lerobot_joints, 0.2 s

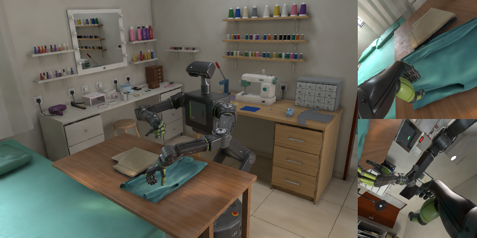R joints 80 20 -78 100 20 -17 -28, 551 151 1067, 90 44 0, -44 90 4, 51, tips 15 14 124, 21 80 125, 4 81 125, -13 81 122, -28 83 109. L joints 83 39 -82 53 115 -73 -65, 601 253 848, -1 4 -100, -27 96 4, 31, tips 15 -24 124, 21 -70 125, 4 -70 125, -12 -71 122, -28 -73 109. Torso joints 324. Base. Camera 1264 1335 1644, -57 -75 -34, -79 62 -5
{"right_j1.pos": 80.0, "right_j2.pos": 20.1, "right_j3.pos": -78.3, "right_j4.pos": 99.8, "right_j5.pos": 19.8, "right_j6.pos": -16.7, "right_j7.pos": -27.6, "right_grip.pos": 54, "right_thumb_x.pos": 15.4, "right_thumb_y.pos": 13.9, "right_thumb_z.pos": 124.0, "right_index_x.pos": 20.9, "right_index_y.pos": 80.1, "right_index_z.pos": 125.5, "right_middle_x.pos": 4.1, "right_middle_y.pos": 80.6, "right_middle_z.pos": 125.0, "right_ring_x.pos": -12.9, "right_ring_y.pos": 80.8, "right_ring_z.pos": 121.9, "right_little_x.pos": -27.7, "right_little_y.pos": 82.8, "right_little_z.pos": 109.0, "left_j1.pos": 83.2, "left_j2.pos": 38.8, "left_j3.pos": -82.4, "left_j4.pos": 53.4, "left_j5.pos": 115.0, "left_j6.pos": -73.0, "left_j7.pos": -65.1, "left_grip.pos": 32, "left_thumb_x.pos": 15.3, "left_thumb_y.pos": -23.9, "left_thumb_z.pos": 124.0, "left_index_x.pos": 21.2, "left_index_y.pos": -69.6, "left_index_z.pos": 124.8, "left_middle_x.pos": 3.9, "left_middle_y.pos": -70.0, "left_middle_z.pos": 125.4, "left_ring_x.pos": -12.2, "left_ring_y.pos": -70.9, "left_ring_z.pos": 121.9, "left_little_x.pos": -27.9, "left_little_y.pos": -73.1, "left_little_z.pos": 109.1, "t1.pos": 323.6, "forward.pos": 0.0, "left.pos": 0.0, "turn_left.pos": 0.0}

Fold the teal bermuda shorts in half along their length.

{"right_j1.pos": 80.3, "right_j2.pos": 16.5, "right_j3.pos": -77.5, "right_j4.pos": 97.4, "right_j5.pos": 34.8, "right_j6.pos": -28.0, "right_j7.pos": -26.1, "right_grip.pos": 54, "right_thumb_x.pos": 15.5, "right_thumb_y.pos": 13.7, "right_thumb_z.pos": 124.0, "right_index_x.pos": 20.8, "right_index_y.pos": 80.3, "right_index_z.pos": 125.5, "right_middle_x.pos": 4.1, "right_middle_y.pos": 80.6, "right_middle_z.pos": 125.0, "right_ring_x.pos": -12.8, "right_ring_y.pos": 80.9, "right_ring_z.pos": 121.9, "right_little_x.pos": -27.7, "right_little_y.pos": 83.0, "right_little_z.pos": 109.0, "left_j1.pos": 83.2, "left_j2.pos": 38.8, "left_j3.pos": -82.4, "left_j4.pos": 53.5, "left_j5.pos": 115.0, "left_j6.pos": -73.0, "left_j7.pos": -65.1, "left_grip.pos": 32, "left_thumb_x.pos": 15.4, "left_thumb_y.pos": -23.5, "left_thumb_z.pos": 124.1, "left_index_x.pos": 21.2, "left_index_y.pos": -69.6, "left_index_z.pos": 124.8, "left_middle_x.pos": 3.9, "left_middle_y.pos": -70.2, "left_middle_z.pos": 125.4, "left_ring_x.pos": -12.2, "left_ring_y.pos": -70.9, "left_ring_z.pos": 121.9, "left_little_x.pos": -27.9, "left_little_y.pos": -72.9, "left_little_z.pos": 109.1, "t1.pos": 323.3, "forward.pos": 0.1, "left.pos": -0.1, "turn_left.pos": 0.0}
